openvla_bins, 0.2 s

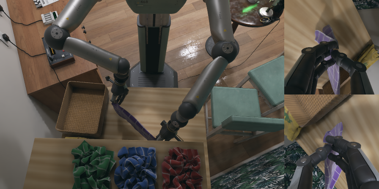R -144 34 1124, -20 64 74, 54 -56 63, 0, tips 0 -10 145, 23 -3 144, 0 7 148, -23 -4 144. L 100 239 1035, -27 57 78, -74 40 -54, 0, tips 0 8 145, 23 2 144, 0 -8 149, -23 3 145. Base. Camera 2008, -3 -38 -93

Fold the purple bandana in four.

128 128 128 128 128 128 0 128 128 128 128 128 128 128 128 128 128 128 128 128 128 128 128 128 128 0 128 128 128 128 128 128 128 128 128 128 128 128 128 128 128
